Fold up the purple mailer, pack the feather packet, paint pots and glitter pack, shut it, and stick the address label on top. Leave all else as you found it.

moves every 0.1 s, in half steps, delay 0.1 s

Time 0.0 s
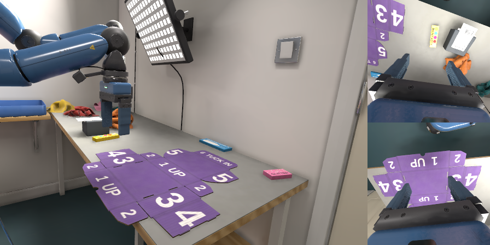C512 R451541395500600500432500573094e381503362 L418514496500600500432500573094e349479462

hold
B500497500
B501490498
B502481497
B503472495
B503463494
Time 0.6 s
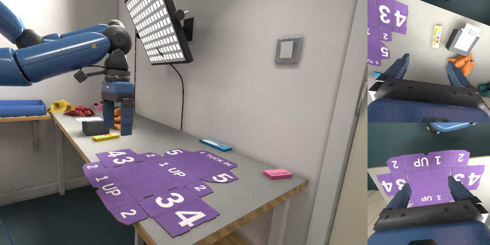C512 R454540391500600500432501573094e383503359 L422514492501600500432501573094e352479459

B504455493
B504449492
B505446491
B505444491
B505442491
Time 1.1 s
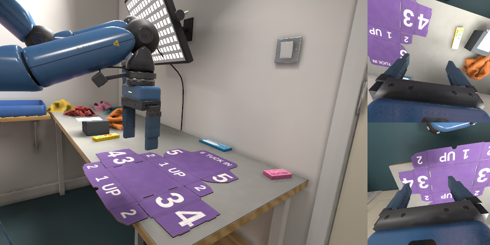C512 R475541367500600500434500576094e402503340 L446514470500600500434500576094e373479441

B505442491
B505443491
B504446491
B504451492
R497498501 B504457493
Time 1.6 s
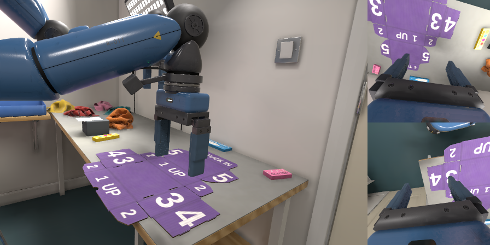C512 R500541338500600500437500578094e427503311 L475514441500600500437500578094e403479413

B503465494
B502473495
B502482497
B501491499
hold
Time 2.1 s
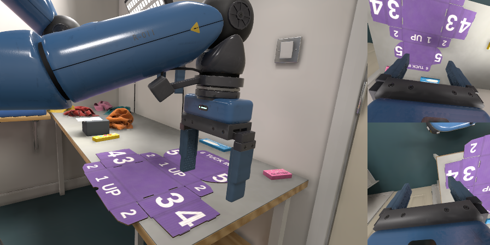C512 R510541326500600500439500579094e436503300 L486514430500600500439500579094e414478403

hold
hold
hold
hold
B500500500
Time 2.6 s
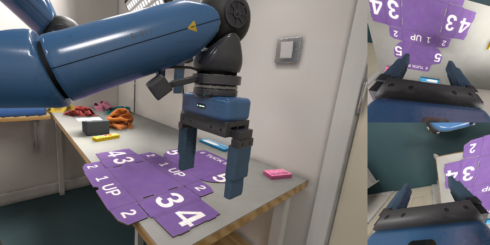C512 R509541327500600500439500579094e436503301 L485514431500600500438500579094e413479403

R501506498 L501506498
R497518501e500518500 L497518501e500518500
R497532503e500536500 L497534503e500536500
R499542502e500544500 L499542502e500544500
R503540499e502542501 L502540501e500540500
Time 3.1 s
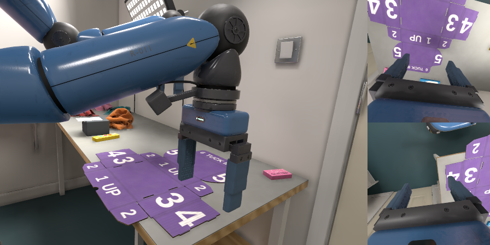C512 R508548327500600500439500579094e436509301 L485521431500600500438500579094e413485403

R501528498e502534501 L501528498e502534501
R500512500 L501512498
hold
R498498499
hold
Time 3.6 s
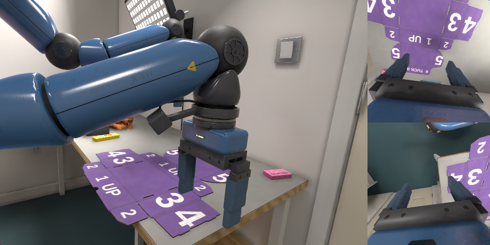C512 R509551327500600500439500579094e436514301 L485525430500600500438500579094e413489403

hold
R506508544499500497460 L477530519504500495460
R512516587498500495460 L452562538509500493460
R509518603495500496460 L441576547506500502460
R509516603493502497500 L443574548502500510500
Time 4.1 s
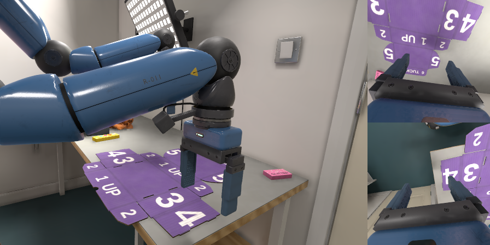C512 R510554339502600499439502579094e438513304 L478533435502600504439498579094e407494403

R512516602494500498500 L445574544502500512500
R512518600497500497460 L447572543503500508460
R513518599497500497460 L447572543505500504460
R514520597497500497460 L449574544505500504460
R519536586497500497463 L460578544505500504462
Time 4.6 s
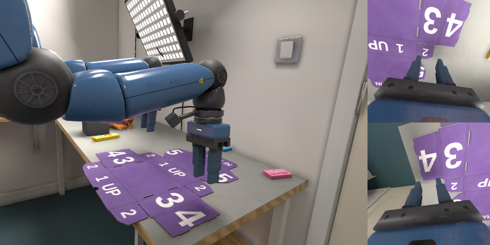C512 R514559367505600493439509579030e449507318 L463554448495600506439492579031e398500405

R525552569499500497500 L472580542
R528554537 L488566534
R522546509 L499546523
R512526496 L502522510
hold
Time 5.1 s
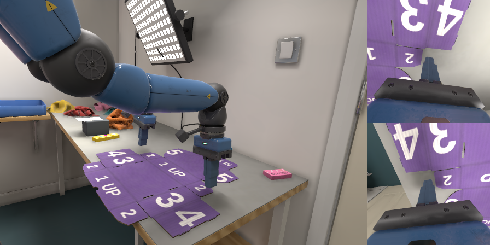C512 R520572379506599491439511579000e458499330 L459572458493599507439490579000e397499409

L499498497
R498500499
hold
R502504501 L500504500
R502516501 L502516501
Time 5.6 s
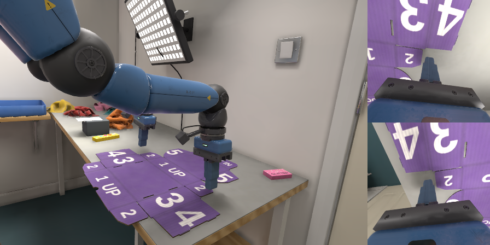C512 R520572379506599492439510579000e458499330 L459572457493599508439490579000e397499409

R500528500 L502528501502502501500
R500534500 L499534502
R499532502 L502534501
R492518508 L507520494
R488504512 L510506487
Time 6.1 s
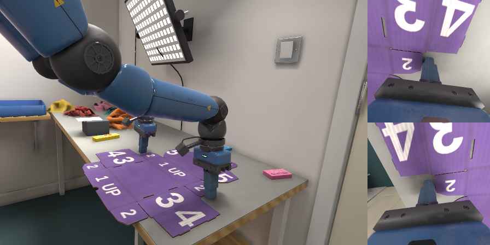C512 R519579380506599492439510579000e460497333 L459579458493599509440488579000e400496411

L510506487
R500502504500500500500 L506504490
R501494503 L506496492
R501486503 L505488493
R499480502 L504480495
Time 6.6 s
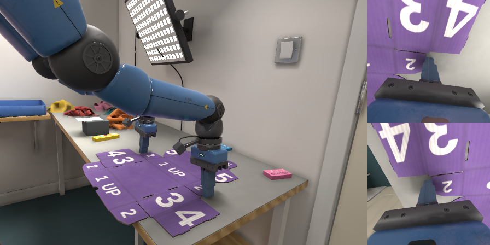C512 R519578381507599491439511579000e459497333 L460578456493599509440488579000e400497410

R496476505 L503478493
R493476506 L504478491
R494482504 L503482493
R501500498 L498500499
R508518492 L494520508
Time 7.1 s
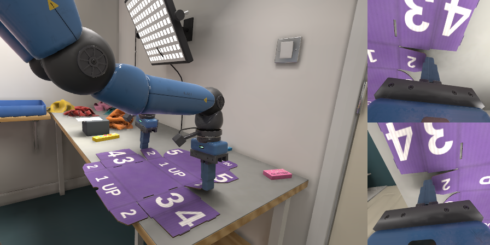C512 R518574381507599491439511579000e458498332 L460575456493599509440489579000e399498409

R510526491 L494526508
R505526493 L496524505
R497516501 L499516497
R492502508502500501500 L506502492499500497500
R492490510510500506500 L506492490489500491500
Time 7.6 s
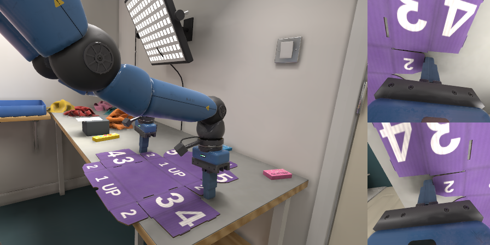C512 R519579381506600492439510579000e460497333 L460579456494599509440490579000e400497410

R495478507520500515500 L506480492480500485500
R494474510525500519500 L509474489475500481500
R490472513525500519500 L511472485474502480500
R486470518525500519500 L515470480475502481500
R479470524525500519500 L520470474475500481500
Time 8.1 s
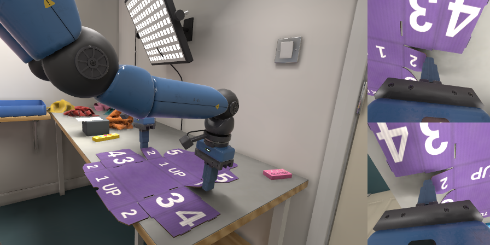C512 R517573382493599510440487579000e460499328 L462573455508599490440513579000e396498412

R472470536521500517500 L527470461478500484500
R464474546516500513500 L535474452483502489500
R465480548510500508500 L537480453490502494500
R463488547 L535488452
R464500546 L534498454
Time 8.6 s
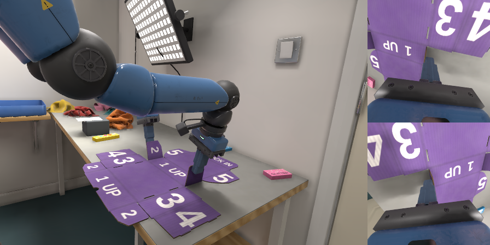C512 R509566393481595524442470576000e460500327 L470567444518595476442530576000e395499411

R465510544 L534510455
R468524541 L530524458
R472534536 L529534462
R477542529 L523544471
R482544523 L518544477
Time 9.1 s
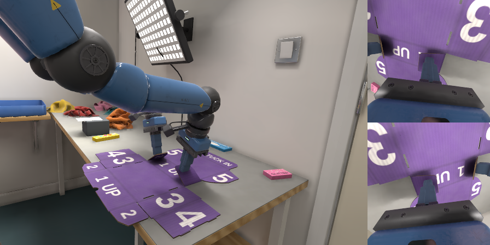C512 R501572404481595524442470576000e458498333 L478573433518595476442530576000e400498408

R490530513 L508528486
hold
L502506496
L502506496498500499500
R499500497 L498500499
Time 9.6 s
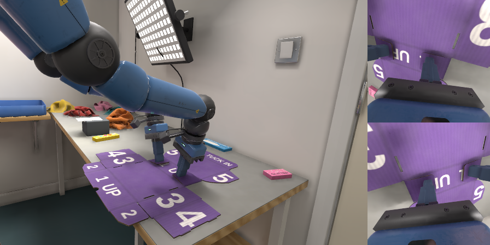C512 R499577406482595524442470576000e459495337 L480577431518595476442530576000e403495408

R502472479 L479472509
R507442453500500500500 L456444518500500500500
R497438429495500496500 L432438513505500504500
R480452414489500491500 L413452501511500509500
R468468409486500488500 L403468494516500513500
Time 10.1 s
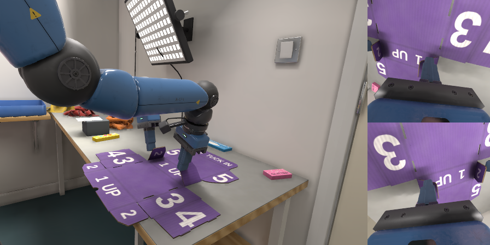C512 R498565393485597520441475577000e450505324 L467566433516597480442526577000e389505402

R465482407482500486500 L400482491518500514500
R463492407479500487500 L401492489518500514500
R461498406479500487500 L400498486519500517500
R461504406480500485500 L398502486519500517500
R458508407480500485500 L400508485519500517500
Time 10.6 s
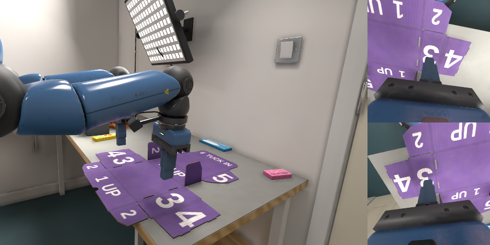C512 R489563370497600505439494579000e437512312 L442564430504600496440506580000e374512392

R460516408480500485500 L402516485518500514500
R465524416483500489500 L410524488516500513500
R479534441490500494500 L435534495
R491538468 L466538499503500503500
R498524488 L488524502
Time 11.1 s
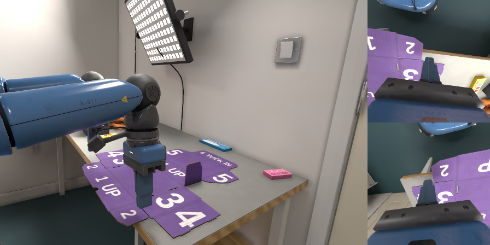C512 R480570349507599492439510579000e422515297 L420570427494599508440490579000e356515381

R501508498 L499508502
L500500500
hold
hold
hold
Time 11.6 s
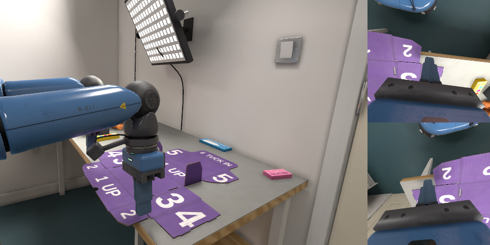C512 R480572349507599492439511579000e421515296 L419572428494599509440489579000e355515381

R501514498 L501516498500498500500
R502530496 L502530496
R500534496 L500534494
R499530497 L501532492
R494518504 L505518489
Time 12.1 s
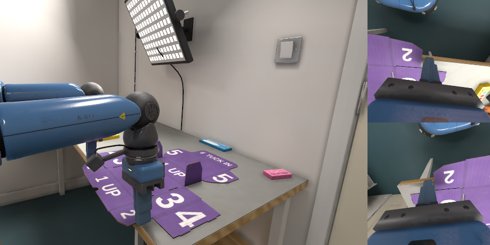C512 R480578348506599492439511579000e421515296 L419578426493599509439489579000e355515381

R491506511 L510504487498498499500
R492500510 L509504489
L505502493
R499492502 L504494495
R501482503 L504486495
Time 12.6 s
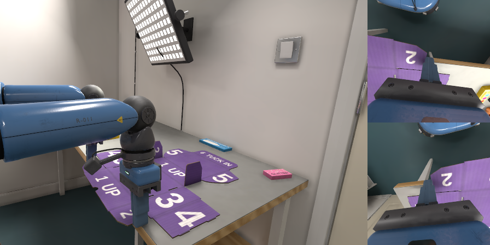C512 R479579349507599491439511579000e421515296 L420579425493599508439489578000e355515381

R498478504 L504480495
R496478505 L504478495
R493478506 L505478493
R495482507 L504482495
R501502498 L499500502
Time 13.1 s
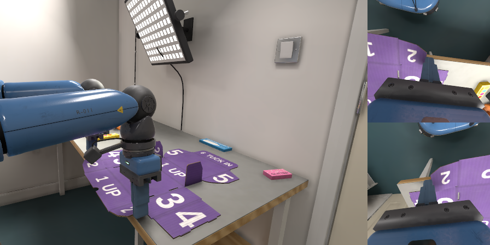C512 R478574350507599491439511579000e421515296 L421574424493599508439489578000e355515381

R508520492 L494518508
R508528490 L494526510
R504524495 L496526505
R497514501 L501514498
R495502507502500501500 L505502493
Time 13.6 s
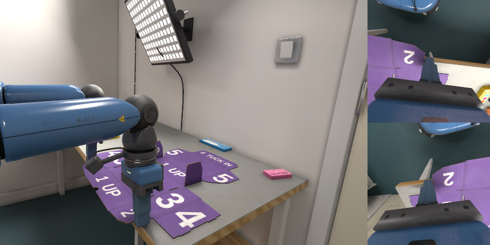C512 R479579349507599492439511579000e421515296 L420579425494599508439490578000e355515381

R494488508510500508500 L508490492490500492500
R494478508520500515500 L508478492481502483500
R492474510525500519500 L509472489476500479500
R489472511525500519500 L510472487475500481500
R486470518525500519500 L514472482475500481500
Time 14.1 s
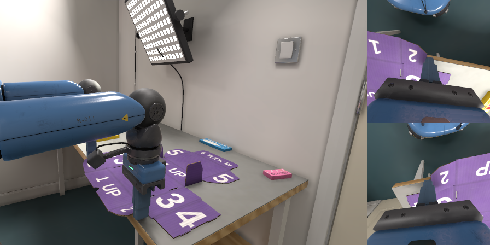C512 R478574351494600508439490579000e420515295 L422574423506599492439510579000e354515380

R481470525525500519500 L519470475475500481500
R473470534521500517500 L527468466479500483500
R466474545516500513500 L535472456484500487500
R466478546510500508500 L538478455490500494500
R466488546 L536486454
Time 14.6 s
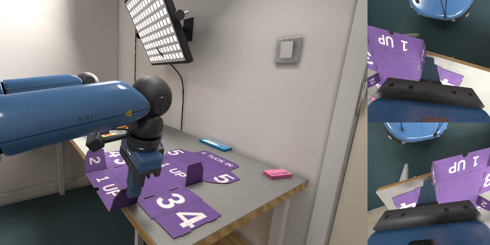C512 R471566360481595524442470575000e420515295 L429567414518595476442530575000e354515380

R464500546 L536500454
R464512546 L534512455
R468524541 L532524459
R472534536 L528534464
R477544529 L523542471
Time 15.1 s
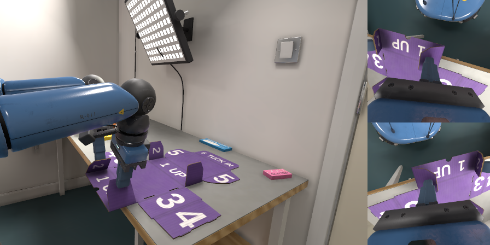C512 R462570371481595524442470576000e421515296 L437570403518595476441530575000e355515381

R484544524 L518544477
R491528511 L510528487
hold
L501504498
hold
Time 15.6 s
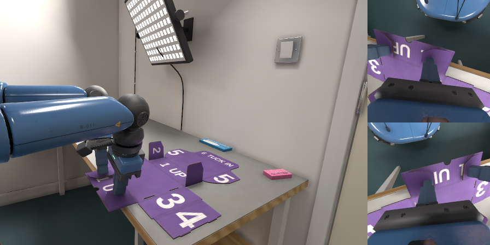C512 R459577375482595524442470575000e422515297 L440577399519595476441530575000e357515381

R499498497500498500500 L502498501
R502472484499488497500 L503468519
R505446467500474496500 L509440536501504498500
R500448468499458491500 L518446529504522495500
R493464475498446488500 L529470514509542495540
R486476477496440488500 L535486504510552496540
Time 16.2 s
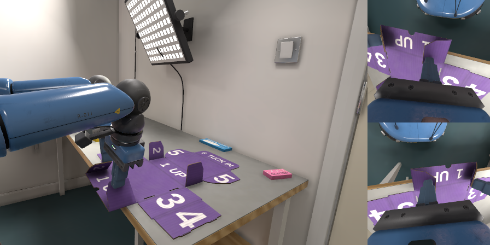C512 R459567369482596519424474559000e421515296 L444567405518595476452530582000e363515384

R483480478496440488500 L539492501511556494540
R481482477499440487500 L539494499511556494540
R481486473499440487500 L536494497511554494540
R484494470497440486500 L536496497512554492540
R488500467496440488500 L536498496512554492540
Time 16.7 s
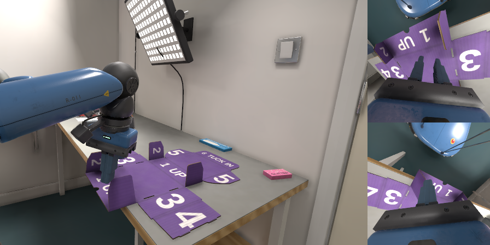C512 R455563363486599509402485512000e419515293 L453565405511597478496522597035e372513387

R491506468498440488500 L535504493513554495540
R495514470499440487500 L536508491513554495530
R501522477497440486500 L534512490511554494500
R504530484496444488500 L531516487511554494500
R504534495499460491500 L530520486512554492500
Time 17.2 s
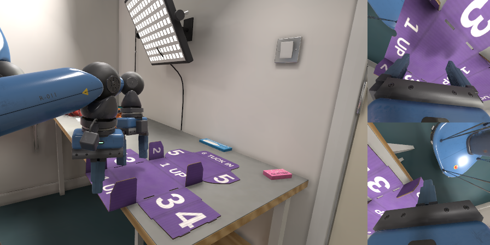C512 R454566355497600500413498452000e415514286 L464567402507599485552509585094e383510388

R504534502500478496500 L529522488510550491500
R504522502 L525520487509538495500
L522516488505522498500
L514510493503510499500
hold
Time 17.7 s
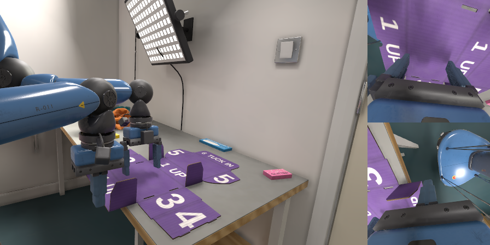C512 R455572355500600499421500439000e415514286 L470573399507599490578501562094e388508388

hold
hold
hold
R500500500
R504500502 L501508498
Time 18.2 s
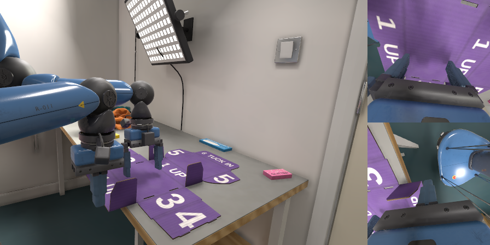C512 R454572355500600500421500439000e415514286 L471573399507599490579500561094e389508388

R507500505 L501524498500502500500
R510500508 L503534499
R511500509500502500500 L503538499498502499500
R514488512 L501530498
R521468517
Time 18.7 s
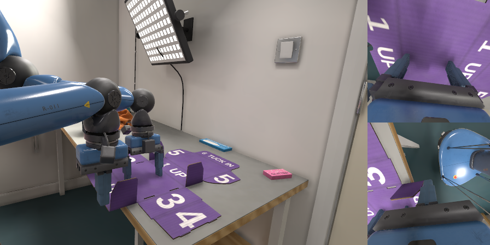C512 R457572356500600500420500440000e416515288 L472578398508599490580500560093e390507388

R530458521
R537460526
R543466531
R547474537
R551484539
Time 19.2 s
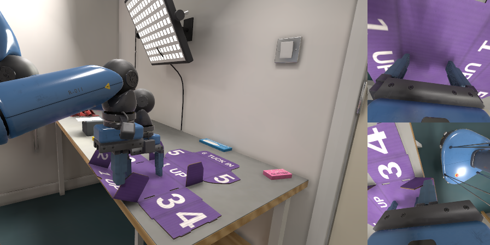C512 R466561363500600499420499440000e422515298 L472578399508599490580500561093e391507388

R553496539
R555508540
R551518539
R548504535507500494500
R543468531514500482500
